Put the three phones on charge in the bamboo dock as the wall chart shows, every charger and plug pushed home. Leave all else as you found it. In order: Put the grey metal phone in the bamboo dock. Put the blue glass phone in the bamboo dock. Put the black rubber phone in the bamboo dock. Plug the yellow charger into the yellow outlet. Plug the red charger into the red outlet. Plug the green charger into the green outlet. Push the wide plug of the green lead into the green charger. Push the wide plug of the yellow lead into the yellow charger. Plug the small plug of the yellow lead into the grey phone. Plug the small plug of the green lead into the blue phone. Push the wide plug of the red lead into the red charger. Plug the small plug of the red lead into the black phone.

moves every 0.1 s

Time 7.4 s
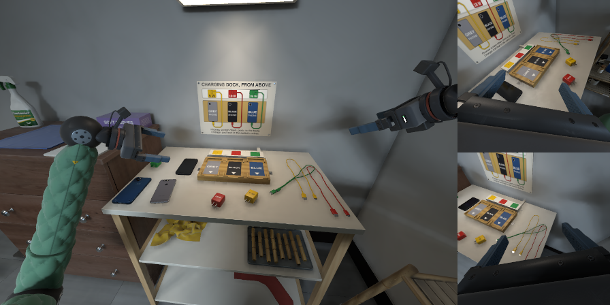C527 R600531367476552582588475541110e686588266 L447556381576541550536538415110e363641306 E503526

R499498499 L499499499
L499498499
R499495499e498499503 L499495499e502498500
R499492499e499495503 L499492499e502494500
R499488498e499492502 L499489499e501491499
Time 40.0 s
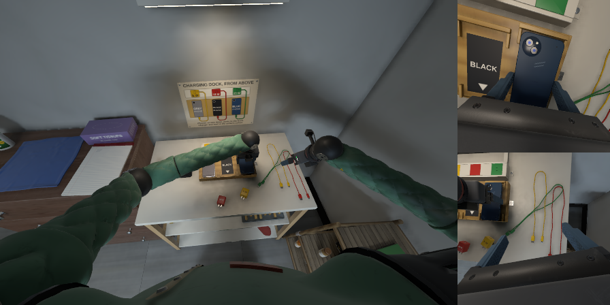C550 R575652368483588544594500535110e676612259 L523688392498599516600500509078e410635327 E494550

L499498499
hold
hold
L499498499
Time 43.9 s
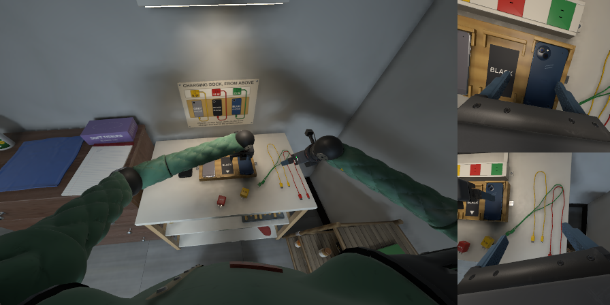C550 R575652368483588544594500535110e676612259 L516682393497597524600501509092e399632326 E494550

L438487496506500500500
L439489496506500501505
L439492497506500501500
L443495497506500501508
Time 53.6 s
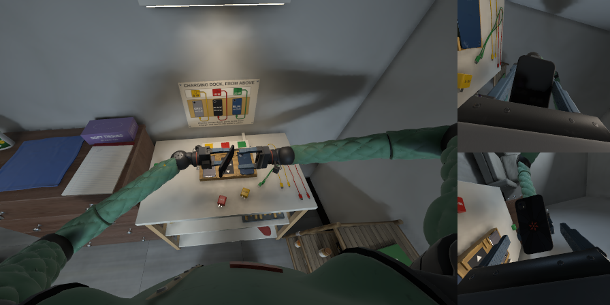C550 R510644363401500490500400500103e661575326 L501644369599500510500400500076e358647272 E494550

R477498496500500501500e480498523
R481498496e482498520
R484498496e485499516
R488499497
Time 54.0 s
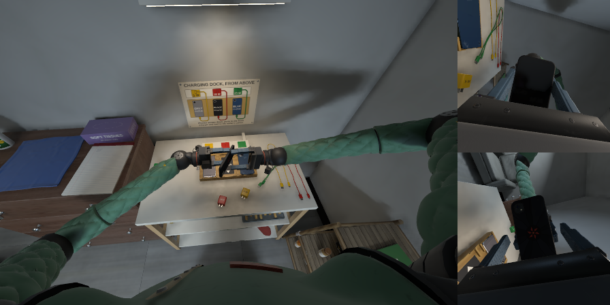C550 R503644362401499490501400501103e655573333 L501644368599500510500400500076e359647272 E494550

R491499498
R494499499
R496498499
hold
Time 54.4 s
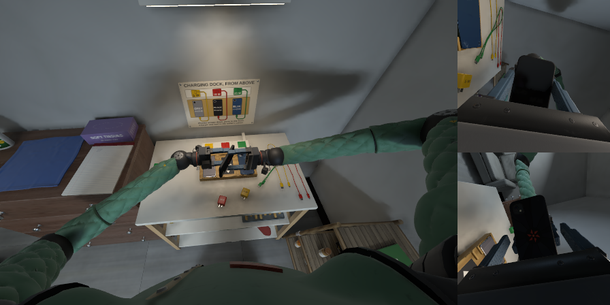C550 R499644362401499490501400500103e654574334 L501644368599500510500400500076e358647272 E494550

hold
R499499499501500500460
R499499499501500500460
R499499498500500499460
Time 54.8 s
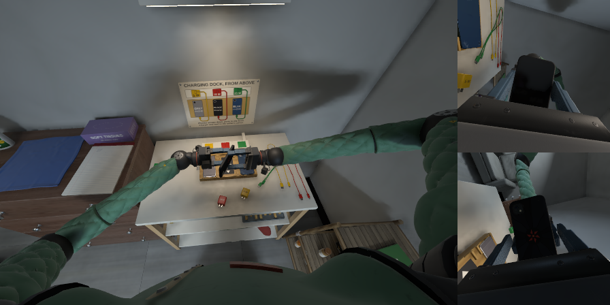C550 R499644362401499490501400500080e654575334 L501644368599500510500400500076e358647272 E494550

R499499498500500499460
R499498498500500500490
R499498499500499500490
R499498499500499500490
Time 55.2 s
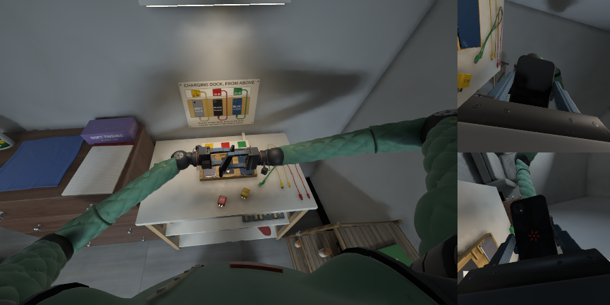C550 R499644362401499490501400500077e654574334 L501644368600500510500400500077e359647272 E494550

R499498498500500500500
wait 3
R499498499
hold
hold
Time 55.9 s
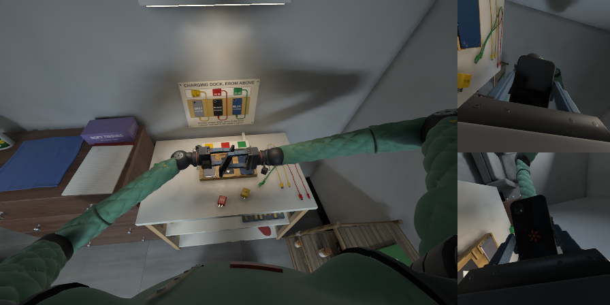C550 R499644362401500489500400500077e654574334 L501644368600500510500400500077e359647272 E494550

hold
L499499499500500500525
hold
hold
hold
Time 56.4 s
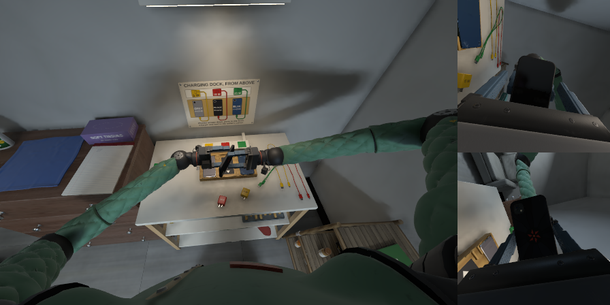C550 R499644362401500489500400500076e654574334 L501644368600500510500400500102e358647272 E494550

hold
hold
R505498499 L494499498
R512498500 L487499497
R520500502498502500500 L477498496
